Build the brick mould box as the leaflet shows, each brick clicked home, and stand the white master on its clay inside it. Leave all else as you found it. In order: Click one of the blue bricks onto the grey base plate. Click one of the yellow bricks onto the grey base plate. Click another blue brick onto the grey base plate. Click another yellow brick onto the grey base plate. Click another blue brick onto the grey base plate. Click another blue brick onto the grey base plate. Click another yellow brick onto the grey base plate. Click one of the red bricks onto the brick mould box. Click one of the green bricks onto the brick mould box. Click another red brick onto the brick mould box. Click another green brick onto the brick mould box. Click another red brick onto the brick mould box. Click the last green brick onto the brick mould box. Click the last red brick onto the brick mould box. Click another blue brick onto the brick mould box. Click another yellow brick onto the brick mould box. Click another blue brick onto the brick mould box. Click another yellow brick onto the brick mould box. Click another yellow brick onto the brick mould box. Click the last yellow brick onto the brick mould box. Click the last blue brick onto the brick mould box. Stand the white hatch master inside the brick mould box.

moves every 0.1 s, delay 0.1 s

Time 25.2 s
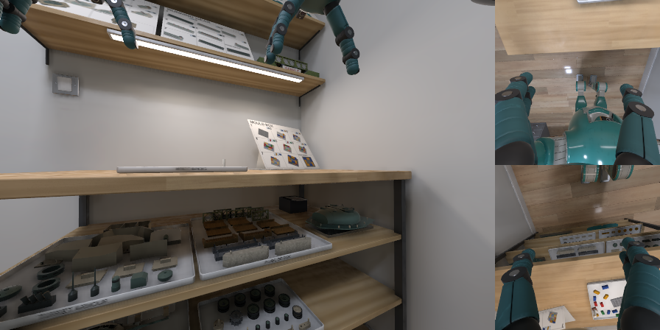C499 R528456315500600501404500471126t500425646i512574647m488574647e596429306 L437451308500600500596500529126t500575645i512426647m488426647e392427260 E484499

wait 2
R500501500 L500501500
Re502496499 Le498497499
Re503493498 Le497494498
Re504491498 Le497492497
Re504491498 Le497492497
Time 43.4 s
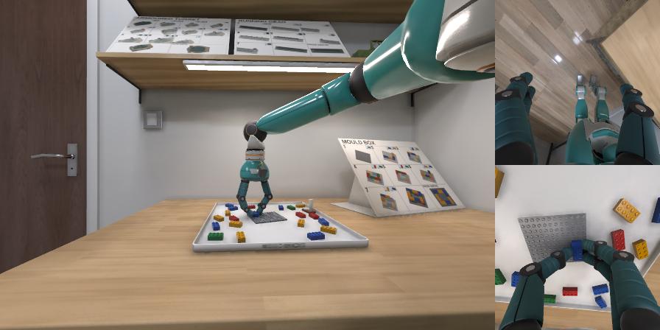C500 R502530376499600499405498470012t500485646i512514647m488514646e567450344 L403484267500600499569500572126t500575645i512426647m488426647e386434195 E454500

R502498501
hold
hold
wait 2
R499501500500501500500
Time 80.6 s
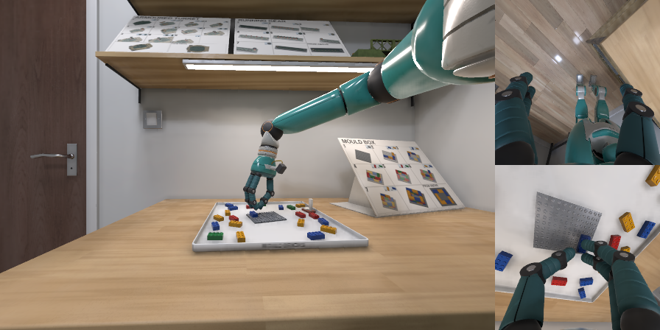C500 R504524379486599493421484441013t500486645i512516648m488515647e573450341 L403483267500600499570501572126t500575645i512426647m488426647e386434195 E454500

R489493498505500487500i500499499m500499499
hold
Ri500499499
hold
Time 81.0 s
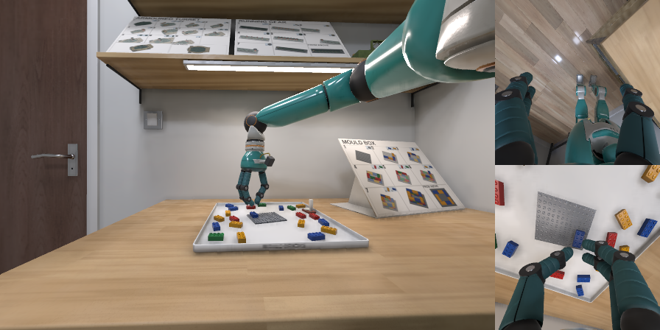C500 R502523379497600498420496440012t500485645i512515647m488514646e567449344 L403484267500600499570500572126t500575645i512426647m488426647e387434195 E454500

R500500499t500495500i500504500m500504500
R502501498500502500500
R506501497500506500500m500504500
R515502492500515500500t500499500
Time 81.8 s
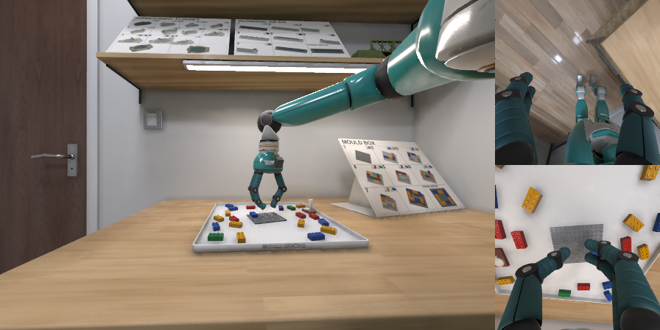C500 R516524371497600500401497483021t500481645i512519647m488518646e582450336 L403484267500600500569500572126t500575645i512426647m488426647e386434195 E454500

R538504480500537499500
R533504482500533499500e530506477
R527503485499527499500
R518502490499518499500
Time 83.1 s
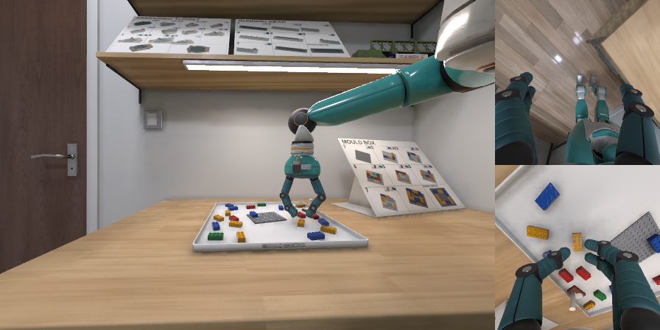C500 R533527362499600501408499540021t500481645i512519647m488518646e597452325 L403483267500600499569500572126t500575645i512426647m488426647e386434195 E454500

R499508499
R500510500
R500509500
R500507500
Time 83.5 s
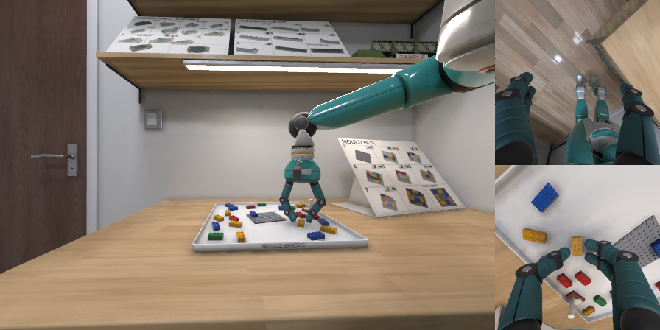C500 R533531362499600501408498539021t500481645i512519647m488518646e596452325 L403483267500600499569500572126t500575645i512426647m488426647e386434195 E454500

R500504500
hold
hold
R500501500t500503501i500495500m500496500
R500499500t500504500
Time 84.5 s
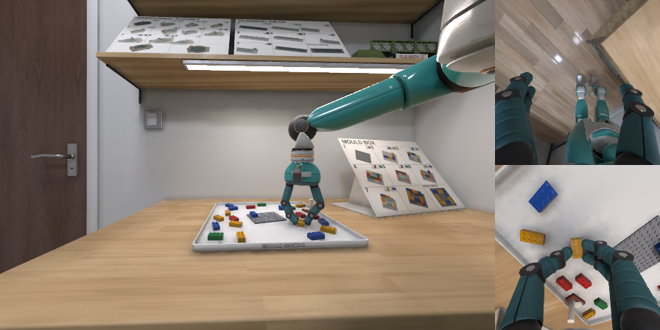C500 R533531362499600501408499539013t500483646i512513648m488514647e596452326 L403483267500600499569500572126t500575645i512426647m488426647e386434195 E454500

Rt500508497m500497498
Ri500496498
Ri500495498m500496498
hold
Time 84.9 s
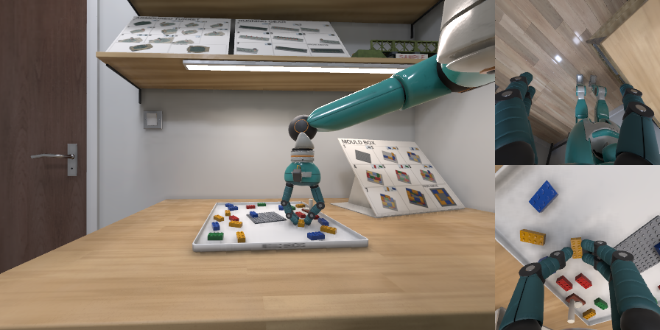C500 R533531362499600501408499539012t500485645i512513647m488514646e596452326 L403483267500600499569500572126t500575645i512426647m488426647e386434195 E454500

Rm500495499
hold
R500498500
R500495500
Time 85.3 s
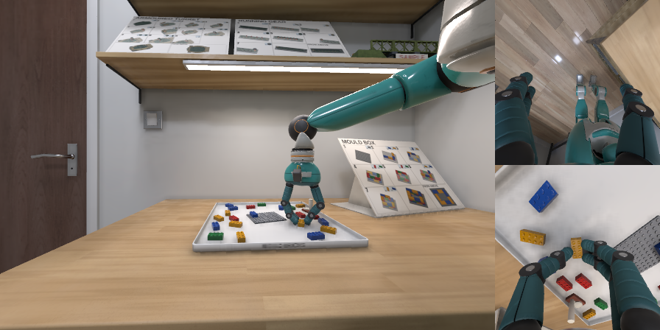C500 R533531362499600501408499539012t500485645i512513647m488514647e596452326 L403483267500600499569500572126t500575645i512426647m488426647e386434195 E454500

R499491501
R498489502500502500500
R493491506500507500500
R486495511500514500500
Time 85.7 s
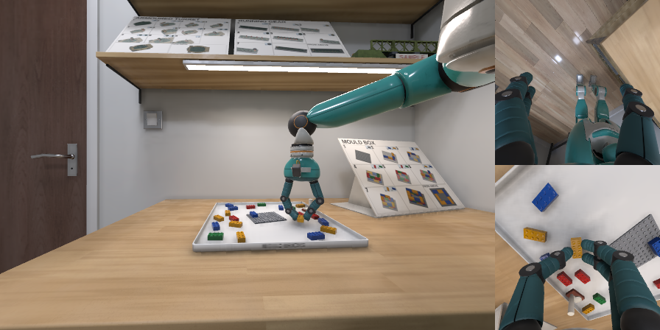C500 R532527362499600501409498542012t500485645i512513647m488514647e596452326 L403483267500600500569500572126t500575645i512426647m488426647e386434195 E454500

R477498517500522500500
R470500523500529500500
R466500526500533499500
R466500526500533500500
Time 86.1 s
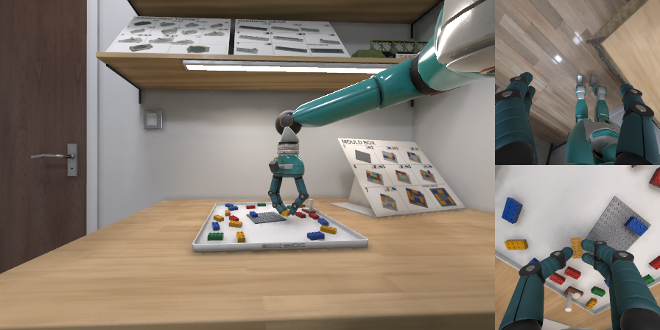C500 R521527371499600501430499571012t500485645i512513647m488514647e583451336 L403483267500600499569500572126t500575645i512426647m488426647e386434195 E454500

R470500523500530500500
R477501518500524500500e473497513
R485500511501515500500
R492499506501508500500
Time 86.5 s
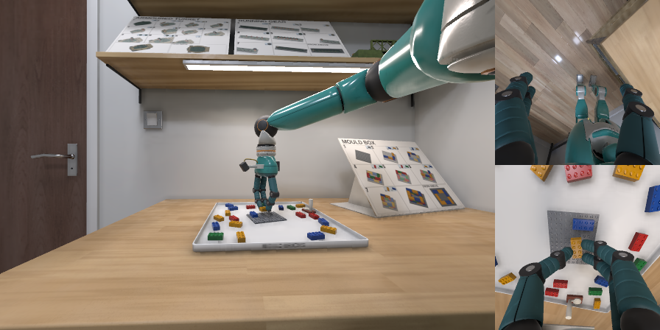C500 R509527380500600501464499593012t500485645i512513647m488514647e571450342 L403483267500600499569500572126t500575645i512426647m488426647e386434195 E454500

hold
R500500501
hold
R500500500
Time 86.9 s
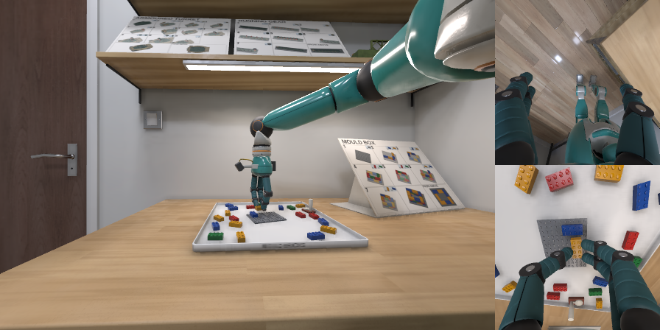C500 R508526381500600501468499595012t500485645i512513647m488514647e570450342 L403483267500600499569500572126t500575645i512426647m488426647e386434195 E454500

hold
R499501500500502501500
R499502501500503500500
R500504501500502500500
R500506500
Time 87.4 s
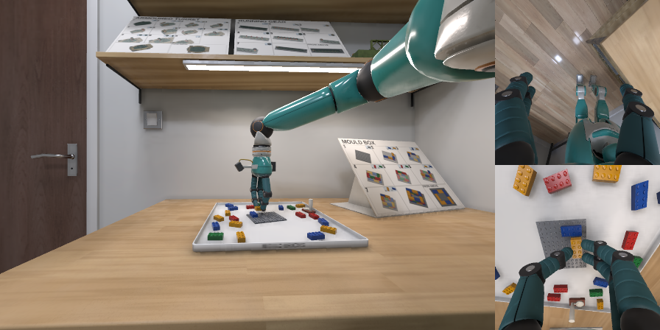C500 R508527381500600501470499595012t500485645i512513647m488514647e570450343 L403483267500600499569500572126t500575645i512426647m488426647e386434195 E454500

R500507500
R500505500
R500503500
hold
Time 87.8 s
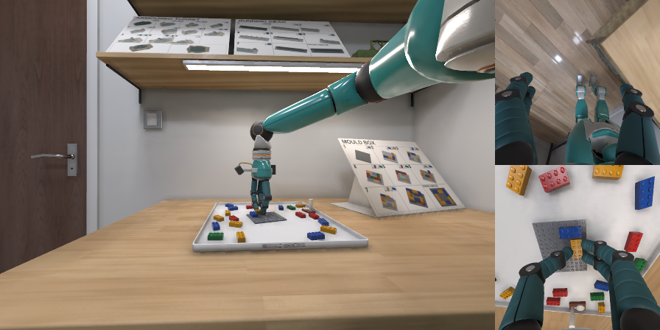C500 R508529381499600501471499596012t500485645i512513647m488514647e570450343 L403483267500600499569500572126t500575645i512426647m488426647e386434195 E454500

hold
hold
Rt500506498i500496499
R499500500500501500500t500505498m500496498
R499502500i500497499
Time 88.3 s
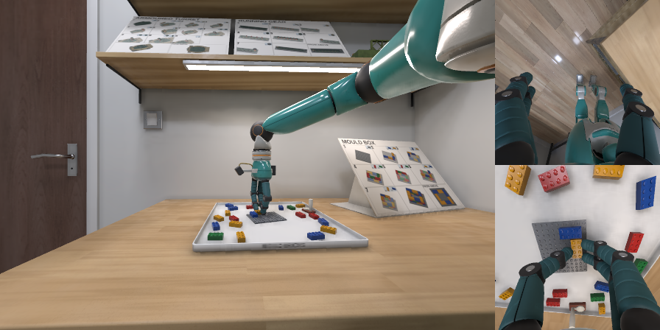C500 R508530381499600501471499596012t500485645i512513647m488514647e570450343 L403483267500600499569500572126t500575645i512426647m488426647e386434195 E454500

R499503500t500504499m500497499
R500501500
R500498500
Rt500504499
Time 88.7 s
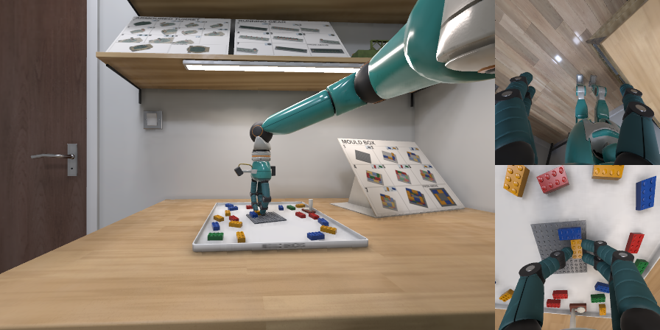C500 R508530381499600501471499596012t500484646i512513647m488514647e570450343 L403483267500600499569500572126t500575645i512426647m488426647e386434195 E454500

hold
R500502500
R500503500
R500501500
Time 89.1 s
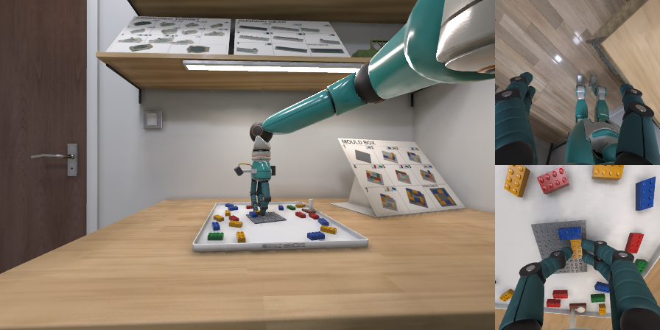C500 R507530381499600501471499596012t500484646i512513647m488514647e570451343 L403483267500600499569500572126t500575645i512426647m488426647e386434195 E454500

R500498501i500498500m500497499
R500498502
R500499502
hold
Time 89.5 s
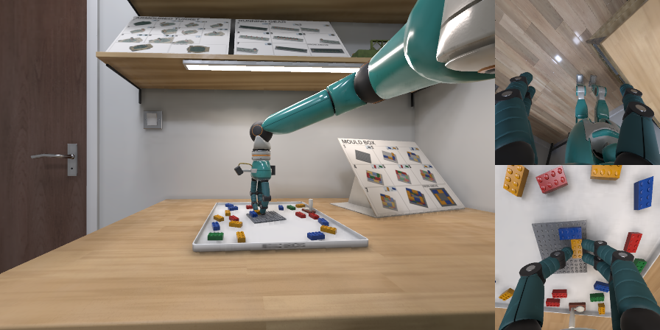C500 R508530382499600501471499596013t500484646i512514647m488514647e569450343 L403483267500600499569500572126t500575645i512426647m488426647e386434195 E454500

hold
Rt500503499m500498499
Rt500501500i500499500m500499500
Rt500499500i500501500m500501500
Rt500498500i500502500m500502500
Rt500497500i500504500m500504500
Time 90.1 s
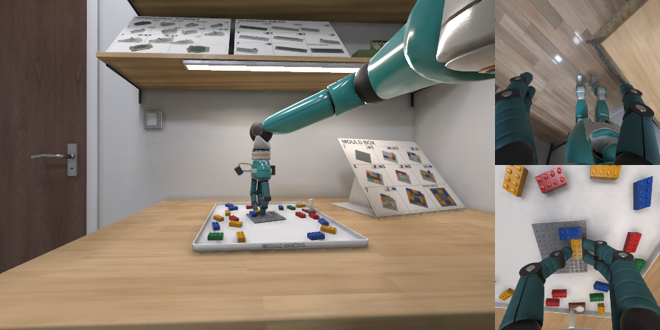C500 R508530382499600501471499596015t500483646i512515648m488515647e569450343 L403483267500600499569500572126t500575645i512426647m488426647e386434195 E454500

Rt500496500i500504500m500504500
Rt500498500i500504500m500503500
Rm500501500
Ri500501499
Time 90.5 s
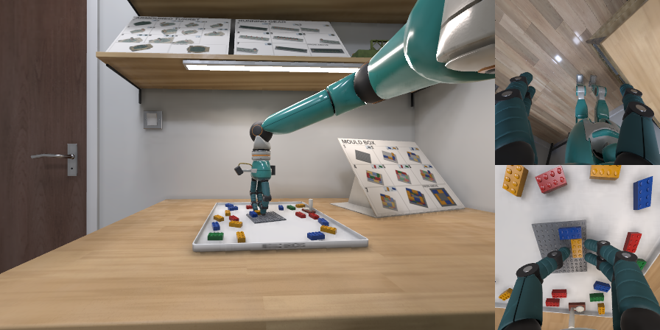C500 R508530382499600501471499596022t500480646i512519648m488519647e569450343 L403483267500600499569500572126t500575645i512426647m488426647e386434195 E454500

R500495500501499500500i500500499
R500489499502497501500
R501490497504492502500
R502494495506488503500
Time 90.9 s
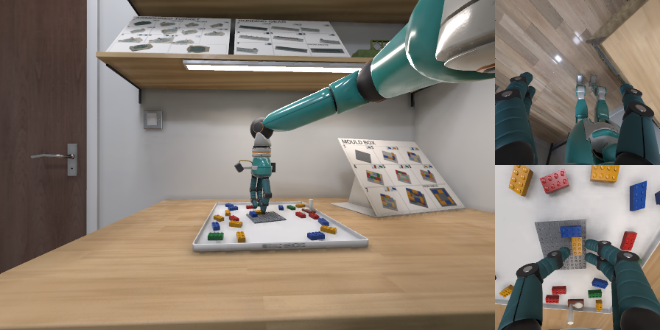C500 R508526381498600504466495594022t500480646i512519647m488519647e572450342 L403483267500600499569500572126t500575645i512426647m488426647e386434195 E454500

R502497497504492502500
R501499499502497501500
hold
hold
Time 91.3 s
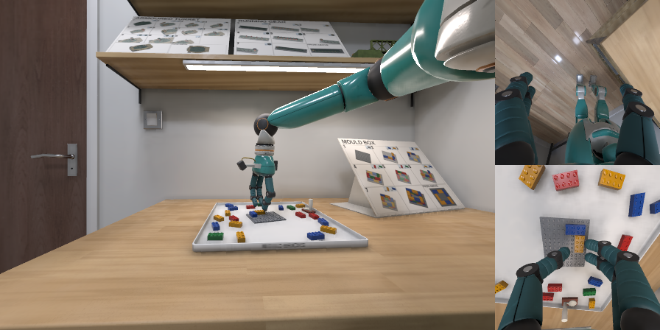C500 R508526380495600509459490591022t500480646i512519647m488519647e575450340 L403483267500600499569500572126t500575645i512426647m488426647e386434195 E454500

R502502496506489503500t500504499i500496500m500496500
R504504493511479505500t500505498i500498499m500497499
R504503494507484505500t500511496i500493498m500493498
R502504498500495505500t500502500i500499500m500498500
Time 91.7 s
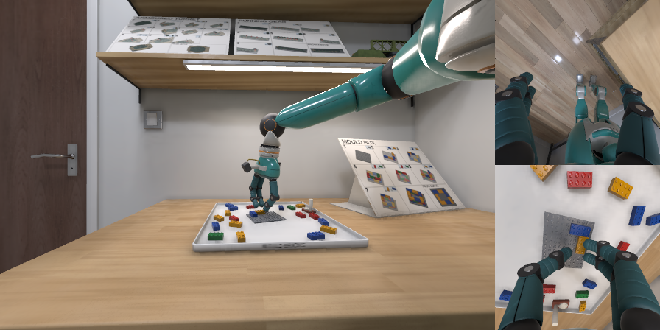C500 R509527379487598517443479579013t500485644i512516646m488515646e582450337 L403483267500600500569500572126t500575645i512426647m488426647e386434195 E454500

R500512501496499506500t500505499i500495499m500495499
R500519502495500507500t500496502i500500501m500501501
R501517500497500503500
R502517497500500495500m500504504
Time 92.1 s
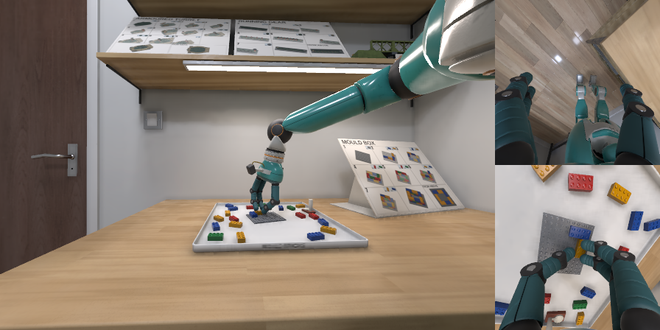C500 R508529380479597514444476579009t500486645i512513646m488511643e583451336 L403483267500600500569500572126t500575645i512426647m488426647e386434195 E454500

R501517497505500487500i500502501m500505505
R501514496508501483500
R502499496503501490500i500502502m500506506
R504484499495500499500i500502503m500507505
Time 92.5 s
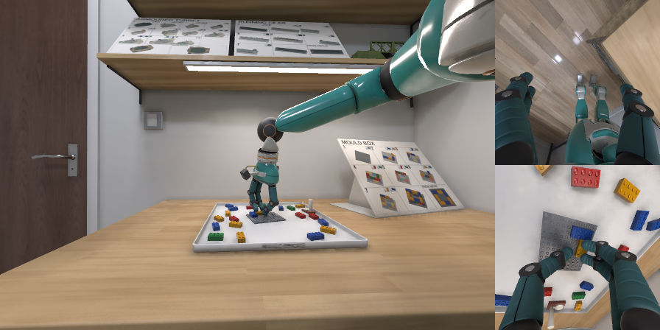C499 R509529379494597523441478578013t500484645i512516646m488514647e579451339 L403484267500600499570500572126t500575645i512426647m488426647e386434196 E454500

R502481508487501499500
R499486513483501496500i500499500m500499499
R496494509487500496500m500497498e478495510
hold
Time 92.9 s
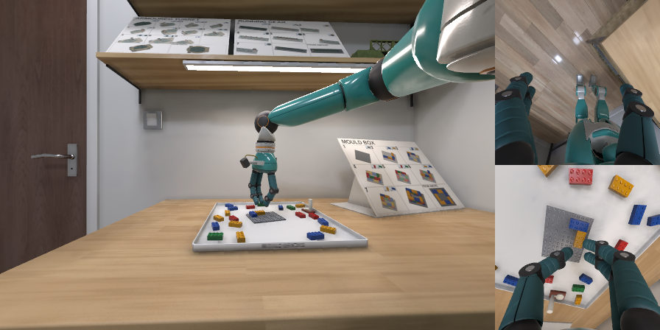C500 R509523382497600504441495581015t500484645i512515647m488516648e573450341 L403483267500600499569500572126t500575645i512426647m488426647e386434195 E454500

R500499500
hold
Rt500498500i500502499m500502499
R498500502500497500500
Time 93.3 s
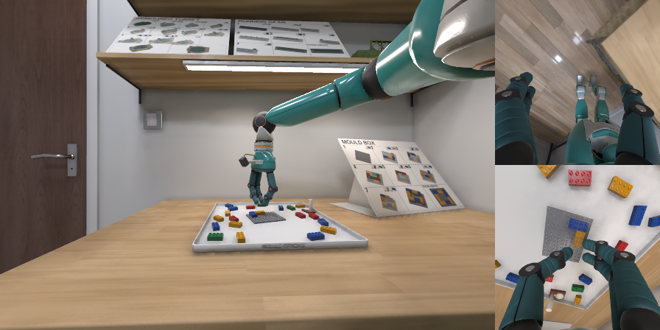C500 R509523382498600503441496581014t500484645i512515647m488515647e573449341 L403484267500600500569500572126t500575645i512426647m488426647e386434195 E454500

R496500504500493500500t500498500i500502500m500502500
R491499508500484500500
R486499513500474500500
R482500517500467499500
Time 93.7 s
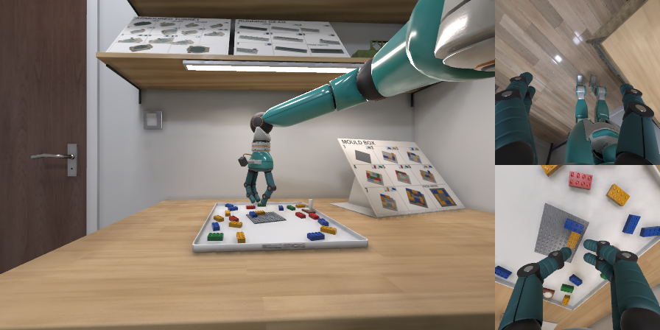C500 R505523385497600503424496564018t500482645i512517647m488517647e568449343 L403484267500600500569500572126t500575645i512426647m488426647e386434195 E454500

R479500519500463499500
R478500520500461500500
R478501521500460500500e468502508
R478502520500460499500e465504508
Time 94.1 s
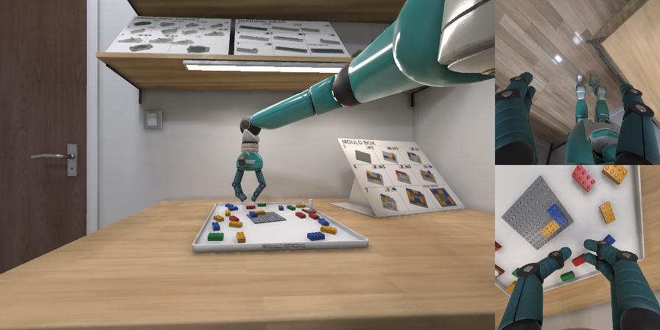C500 R496523393497600500401497512018t500482645i512517647m488517647e555451347 L403484267500600499569500572126t500575645i512426647m488426647e386434195 E454500

R478502520501460499500
R479506520501460499500
R479507520501461500500
R481507518500464500500
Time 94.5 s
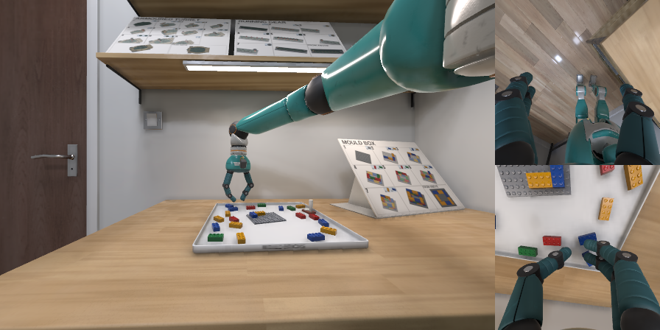C500 R486525402498600499411498454018t500482645i512517647m488517647e540457350 L403484267500600499569500572126t500575645i512426647m488426647e386434195 E454500

R483506515501470499500
R489504510501480500500
R494502505501489500500
hold
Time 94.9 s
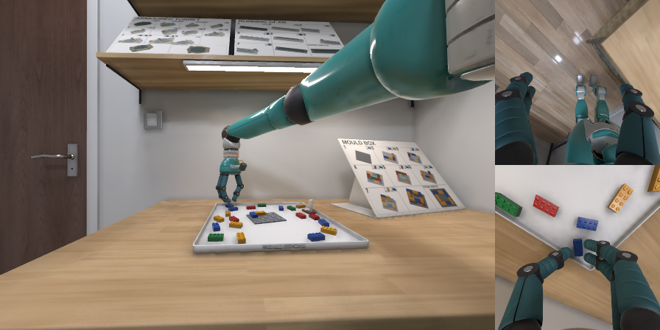C500 R481527407499600499430499428018t500482645i512517647m488517647e530461350 L403484267500600499570500572126t500575645i512426647m488426647e387434195 E454500

R500500501
R500500501500500500500
hold
hold
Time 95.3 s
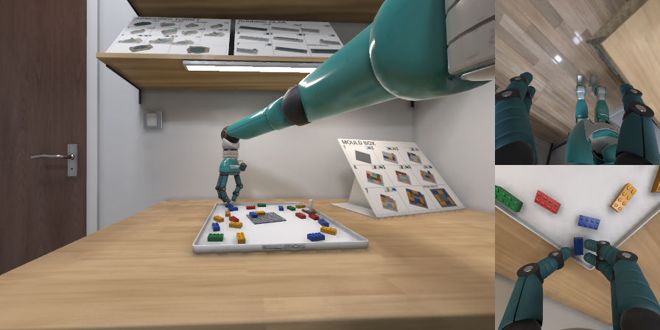C500 R481527407499600499431499428018t500482645i512517647m488517647e529462350 L403484267500600499569500572126t500575645i512426647m488426647e386434195 E454500

R500501499
R500503499
R499504499
R499504499
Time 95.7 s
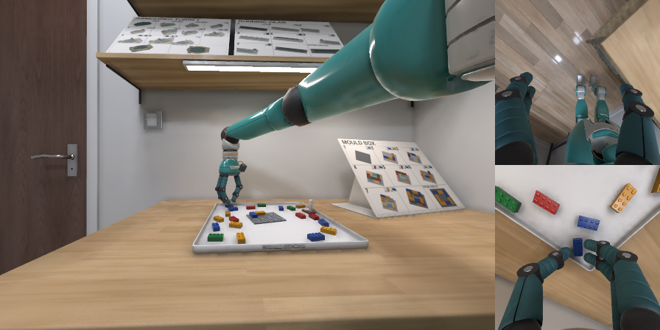C500 R481528407499600499431499428018t500482645i512517647m488517647e530462350 L403484267500600499569500572126t500575645i512426647m488426647e386434195 E454500

R499507499
R500510500e498500500
R500510500e498500500
R499506500e499502500
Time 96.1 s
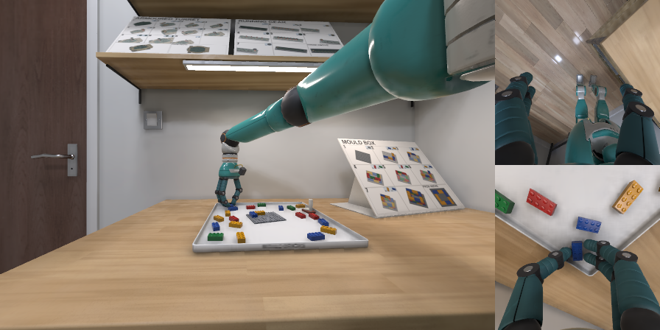C500 R481531406499600499431499428018t500482645i512517647m488517647e529462350 L403484267500600499569500572126t500575645i512426647m488426647e386434195 E454500

R500503500
hold
hold
R500501500t500504500i500495500m500495500
R500500500
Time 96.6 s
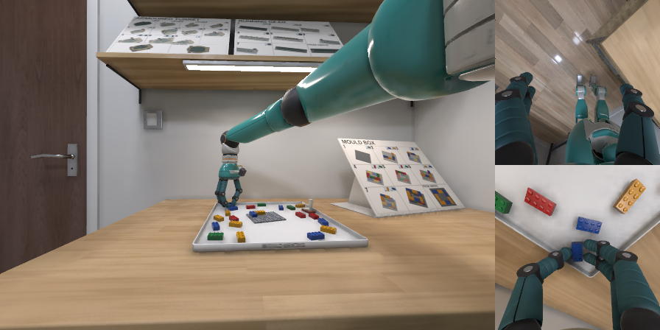C500 R481531407499600500431499428017t500483645i512517647m488516647e529462350 L403483267500600500569500572126t500575645i512426647m488426647e386434195 E454500

Rt500504500i500495500m500495500
R500500500t500501499i500499499m500499499
Rt500504498i500497498m500497498
Rt500507497i500495498m500495498
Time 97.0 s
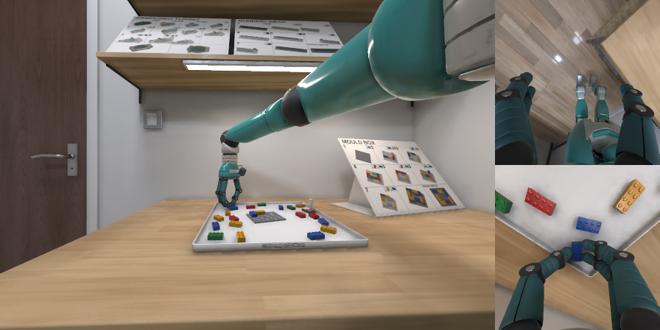C500 R481531406499600500431499428013t500484645i512514647m488514647e529462350 L403483267500600499569500572126t500575645i512426647m488426647e386434195 E454500

hold
hold
hold
R500499500
